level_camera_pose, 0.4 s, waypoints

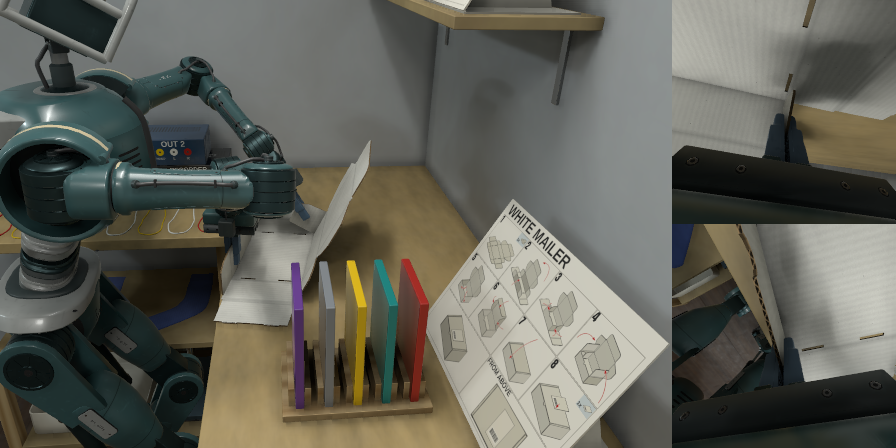R -219 626 1092, 0 100 1, 100 0 -9, 3. L -68 605 1287, 54 84 -6, 9 1 100, 2. Base. Camera 664, 1 44 90, 100 -2 0
R445656523500600501600500491003 L483651572554584494509501600002 B500500500

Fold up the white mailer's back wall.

R448657522500600502600500490000 L481654573582556491510502600000
